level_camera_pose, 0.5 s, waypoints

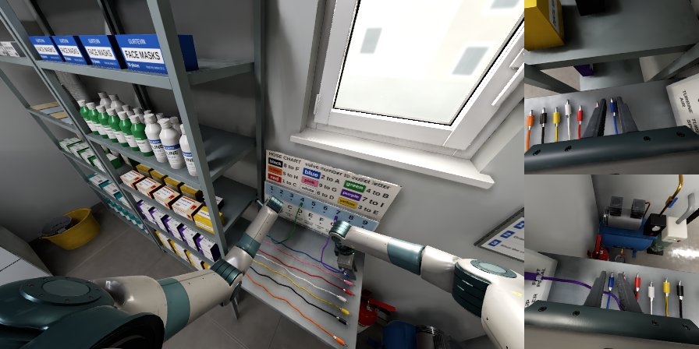R 395 805 336, 39 90 -17, -49 5 -87, 27. L -40 805 578, -34 91 25, 49 -5 87, 25. Base. Camera 1672, 0 62 79, 100 0 0
R599701334539590483451505413027 L490701395466591525549495587025 B500500500

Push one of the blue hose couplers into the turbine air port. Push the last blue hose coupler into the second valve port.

R595709336539590483451505413023 L494709392465590525549495587025
